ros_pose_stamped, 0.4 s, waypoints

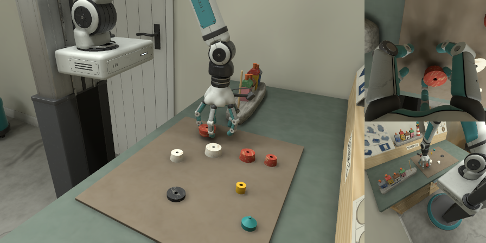R 512 25 858, 1 0 -100, -63 -77 -1, 87, tips 0 -50 146, 48 -16 147, 31 41 147, -32 41 147, -48 -15 147. Base. Camera 742 -788 1292, -36 82 -44, 91 41 1
pose: {position: {x: 0.5116, y: 0.0252, z: 0.8585}, orientation: {x: -0.942, y: 0.336, z: -0.003, w: 0.002}}
gripper: {position: 0.0866}
thumb: {thumb_x: 0.0000, thumb_y: -0.0503, thumb_z: 0.1465}
index: {index_x: 0.0476, index_y: -0.0157, index_z: 0.1468}
middle: {middle_x: 0.0314, middle_y: 0.0409, middle_z: 0.1473}
ring: {ring_x: -0.0316, ring_y: 0.0413, ring_z: 0.1472}
little: {little_x: -0.0480, little_y: -0.0155, little_z: 0.1468}
base: {forward: 0.0000, left: 0.0000, turn_left: 0.000}

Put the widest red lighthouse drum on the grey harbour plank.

pose: {position: {x: 0.5070, y: 0.0203, z: 0.8947}, orientation: {x: -0.940, y: 0.329, z: -0.028, w: 0.087}}
gripper: {position: 0.0710}
thumb: {thumb_x: 0.0000, thumb_y: -0.0504, thumb_z: 0.1471}
index: {index_x: 0.0474, index_y: -0.0159, index_z: 0.1467}
middle: {middle_x: 0.0244, middle_y: 0.0399, middle_z: 0.1463}
ring: {ring_x: -0.0246, ring_y: 0.0393, ring_z: 0.1463}
little: {little_x: -0.0483, little_y: -0.0156, little_z: 0.1469}
base: {forward: -0.0001, left: -0.0002, turn_left: 0.000}
